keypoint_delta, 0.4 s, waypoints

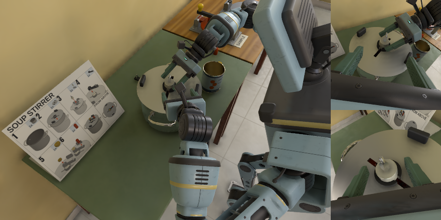R 19 703 662, -67 59 -45, -56 -1 83, 70. L 43 604 510, -16 42 89, 98 0 18, 86. Base. Camera 906, 0 80 59, 100 0 0

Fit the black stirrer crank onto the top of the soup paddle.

R501497501503502496497501503 L500500500 B500500500
